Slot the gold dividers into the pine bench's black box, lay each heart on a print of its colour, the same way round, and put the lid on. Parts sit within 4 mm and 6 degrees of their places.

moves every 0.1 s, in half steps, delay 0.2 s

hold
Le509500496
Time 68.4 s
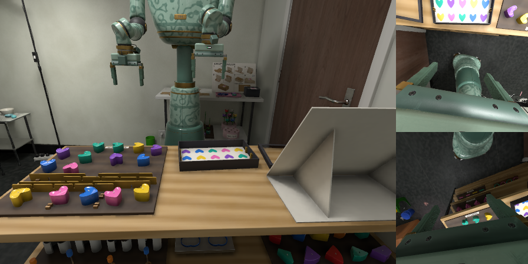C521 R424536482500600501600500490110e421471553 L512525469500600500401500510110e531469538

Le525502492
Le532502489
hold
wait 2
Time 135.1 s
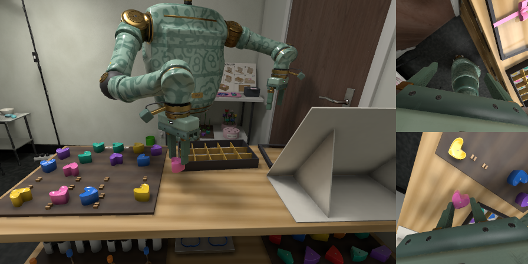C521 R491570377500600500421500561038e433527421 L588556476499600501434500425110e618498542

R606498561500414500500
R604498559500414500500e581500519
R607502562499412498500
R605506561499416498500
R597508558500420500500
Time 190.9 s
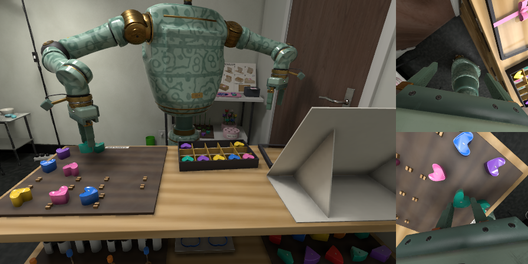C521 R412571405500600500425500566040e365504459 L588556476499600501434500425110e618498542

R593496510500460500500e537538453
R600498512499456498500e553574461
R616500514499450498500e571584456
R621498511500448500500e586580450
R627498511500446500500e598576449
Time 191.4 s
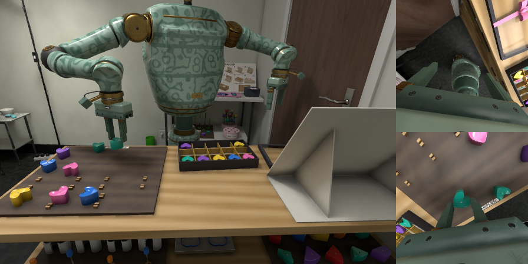C521 R437570408500600500406500533040e373509445 L588556476499600501434500425110e618498542

R626498514499446498500e604566454
R623498515499446498500e606554459
R623498515499446498500e611542464
R622498513499446498500e615534471
R624498514499446498500e618526478
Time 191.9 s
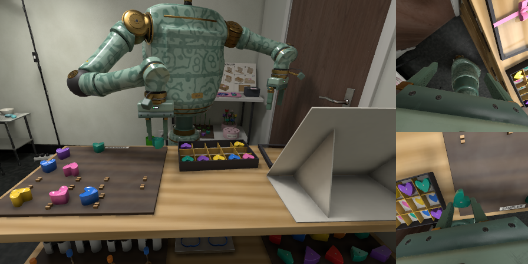C521 R474570411499600500402499478040e406529431 L588556476499600501434500425110e618498542

R623498515499446498500e620520486
R620498514500448500500e619514495
R620500514500448500500e621510505
R621500516501448497500e619506517
R623504515501446497500e620502525
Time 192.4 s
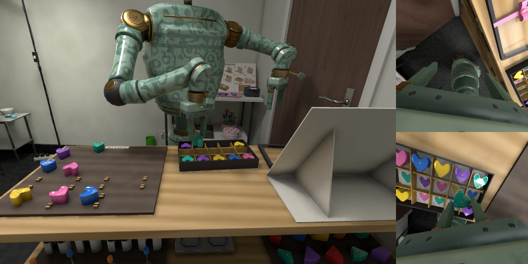C521 R507570415499600500425499434040e439534427 L588556476499600501434500425110e618498542

R617508513499448498500
R611512513499452498500
R589514512499462496500
R564512509499474496500
R534508504499486498500
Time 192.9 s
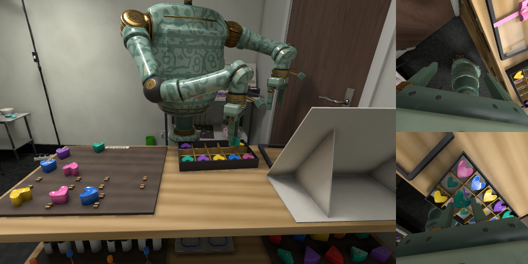C521 R535572418498600500460499409040e464532433 L588556476499600501434500425110e618498542

R512504502501494497500
hold
hold
hold
hold
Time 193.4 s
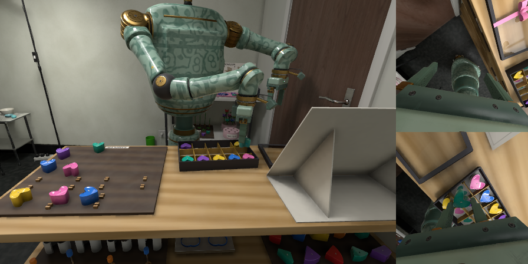C521 R541573419500600500469500405040e472529435 L588556476499600501434500425110e618498542

R500512500
R500522500500502500500
R498530501
R498534501
R498532501
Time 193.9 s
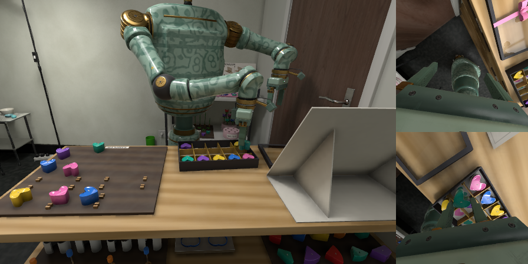C521 R542576419500600500468500405040e472530436 L588556476499600501434500425110e618498542

R500522500
R501512502
R500506500500500500505
hold
hold
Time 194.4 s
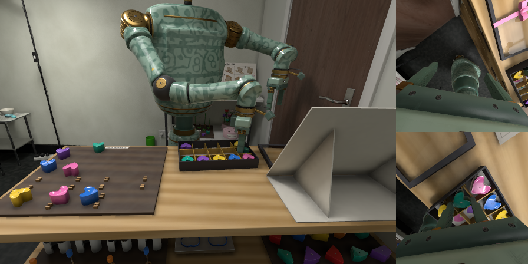C521 R541583419500600500468500405040e472531437 L588556476499600501434500425110e618498542

hold
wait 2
R498484501
R494468500500502500500
R475454497500514500500
R451454496500528500500
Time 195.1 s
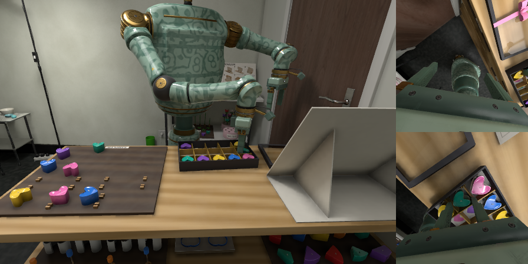C521 R541581419500600500468500405045e471531436 L588556476499600501434500425110e618498542

R420470494500544500500e432528491
R394488493501558502508
R379498493501568502500e385522477
R371502492501570502500e371500464
R370502492503572501500
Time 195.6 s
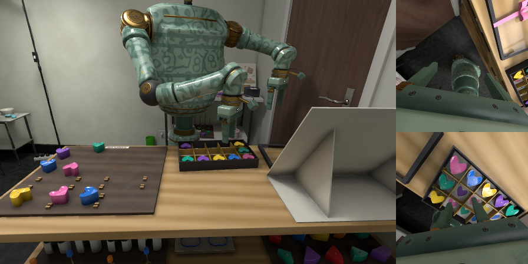C521 R523573418500600499436500423053e451536432 L588556476499600501434500425110e618498542

R372502493503572501500
R370502494503572501500
R372500493503570501500e375480512
R370500492503572501500e375474522
R370502492503574501500e376464531
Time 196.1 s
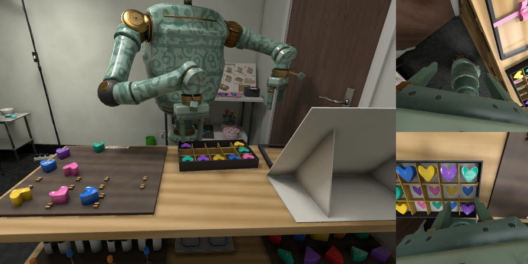C521 R492573416501600499404501472053e423534429 L588556476499600501434500425110e618498542

R370502494503572501500e379452536
R370500492501572502500e382440539
R374500493501570502500e392426542
R374500493503570501500e398408541
R381500494503566501500
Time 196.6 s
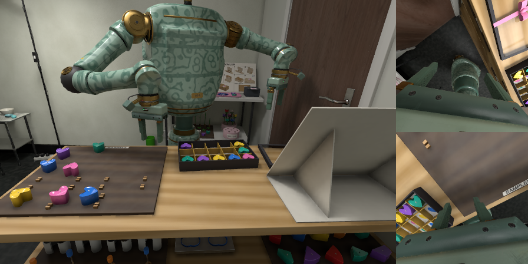C521 R455573413501600500410501543053e384519440 L588556476499600501434500425110e618498542

R390500495501560502500
R405500495501552502500e463322478
R421500495501544502500e501302448
R424498494500542500500e528334456
R419500496502546499500
